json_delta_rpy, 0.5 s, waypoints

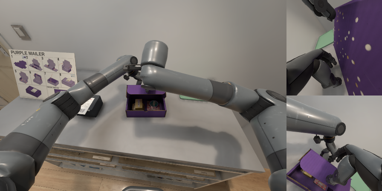R 546 10 1045, 1 -1 -100, 100 6 1, 56, tips 17 11 124, 27 83 125, 6 83 124, -16 83 121. L 654 27 899, -8 -2 -100, -19 98 0, 44, tips 17 -17 124, 26 -77 125, 6 -77 125, -15 -78 121. Base. Camera 131 5 1386, 70 4 -71, 5 -100 0

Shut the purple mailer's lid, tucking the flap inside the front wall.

{"right": {"position": {"x": -14.1, "y": -0.9, "z": -41.8}, "rotation": {"roll": 0.0, "pitch": -0.1, "yaw": 0.0}, "thumb": {"thumb_x": 0.0, "thumb_y": 0.2, "thumb_z": 0.0}, "index": {"index_x": -0.1, "index_y": -0.4, "index_z": 0.0}, "middle": {"middle_x": 0.0, "middle_y": -0.3, "middle_z": 0.0}, "ring": {"ring_x": 0.0, "ring_y": -0.4, "ring_z": 0.0}}, "left": {"position": {"x": -11.8, "y": -0.5, "z": -0.4}, "grip": 0.45, "thumb": {"thumb_x": -0.1, "thumb_y": -0.7, "thumb_z": -0.5}, "index": {"index_x": -0.2, "index_y": 0.6, "index_z": 0.0}, "middle": {"middle_x": 0.0, "middle_y": -0.6, "middle_z": -0.1}, "ring": {"ring_x": 0.1, "ring_y": 0.7, "ring_z": 0.0}}}
